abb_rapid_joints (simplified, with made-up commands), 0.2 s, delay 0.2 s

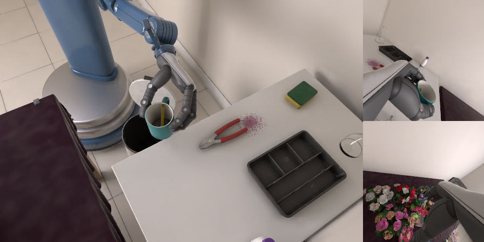R joints 100 15 -98 85 -115 74 -105, 843 70 1157, 0 0 -100, 100 0 0, 136, tips 21 -15 175, 30 148 177, 6 149 178, -18 150 173, -40 147 146. L joints -21 -5 54 125 46 -40 45, 456 637 928, 91 -19 -37, -20 -98 0, 69, tips 22 -18 176, 29 -107 178, 6 -109 178, -18 -109 172, -39 -105 155. Torso joints 451. Camera 809 773 1547, -50 -11 -86, -25 97 2
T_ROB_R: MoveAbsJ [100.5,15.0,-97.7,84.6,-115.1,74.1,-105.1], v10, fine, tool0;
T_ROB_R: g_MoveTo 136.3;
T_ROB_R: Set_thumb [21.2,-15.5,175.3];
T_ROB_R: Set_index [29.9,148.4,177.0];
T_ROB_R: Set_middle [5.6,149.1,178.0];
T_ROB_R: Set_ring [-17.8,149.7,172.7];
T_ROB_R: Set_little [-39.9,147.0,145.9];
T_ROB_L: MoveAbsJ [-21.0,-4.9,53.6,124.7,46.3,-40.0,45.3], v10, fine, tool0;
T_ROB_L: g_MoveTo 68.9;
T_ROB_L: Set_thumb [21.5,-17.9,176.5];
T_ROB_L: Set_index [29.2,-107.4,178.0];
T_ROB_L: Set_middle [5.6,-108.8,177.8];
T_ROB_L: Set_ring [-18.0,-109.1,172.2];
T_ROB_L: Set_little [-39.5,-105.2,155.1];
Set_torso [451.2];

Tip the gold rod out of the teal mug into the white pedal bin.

T_ROB_R: MoveAbsJ [100.4,15.0,-97.7,84.5,-115.2,74.0,-105.2], v10, fine, tool0;
T_ROB_L: MoveAbsJ [-35.5,-2.8,45.8,131.5,31.3,-35.2,52.2], v300, fine, tool0;
T_ROB_L: g_MoveTo 54.2;
T_ROB_L: Set_thumb [23.0,-47.7,172.4];
T_ROB_L: Set_index [28.9,-90.0,174.9];
T_ROB_L: Set_middle [6.0,-99.5,175.5];
T_ROB_L: Set_ring [-17.7,-105.8,171.7];
T_ROB_L: Set_little [-39.4,-105.0,155.0];
